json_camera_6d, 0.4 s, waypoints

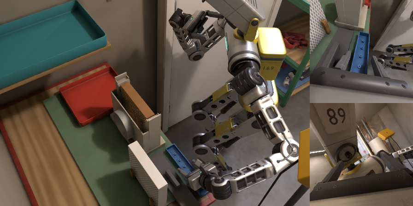R 238 -315 1325, 66 31 -69, -59 78 -21, 110. L 130 254 1274, -45 -18 87, 84 -41 35, 60. Base. Camera 1197, 0 -62 -78
{"right": {"position": [0.238, -0.315, 1.325], "rotation": [-0.471, -0.545, -0.694, -0.589, 0.780, -0.213], "gripper": 0.110}, "left": {"position": [0.130, 0.254, 1.274], "rotation": [-0.298, -0.894, -0.334, 0.840, -0.411, 0.353], "gripper": 0.060}, "base": [0.000, 0.000, 0.000]}

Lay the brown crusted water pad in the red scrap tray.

{"right": {"position": [0.238, -0.315, 1.325], "rotation": [-0.471, -0.545, -0.694, -0.589, 0.780, -0.213], "gripper": 0.110}, "left": {"position": [0.074, 0.142, 1.193], "rotation": [-0.327, -0.905, -0.274, 0.846, -0.409, 0.341], "gripper": 0.060}, "base": [0.000, 0.000, 0.000]}
